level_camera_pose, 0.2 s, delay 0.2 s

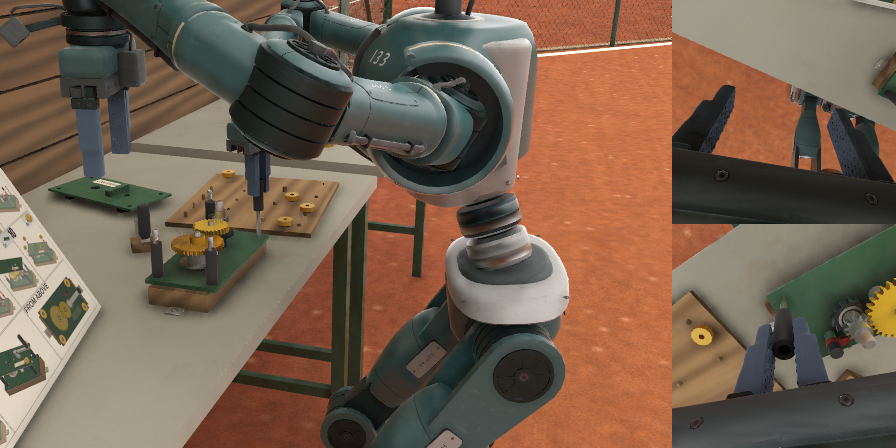R -126 427 1308, 0 100 1, -51 1 -86, 17. L -247 242 848, 0 100 0, 6 0 100, 80. Base. Camera 559, 1 35 94, 100 -2 0
R468607577500600501449501414017 L438560462500600500506500600080 B500500500

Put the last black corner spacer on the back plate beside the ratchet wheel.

R469616577500600501449501414000
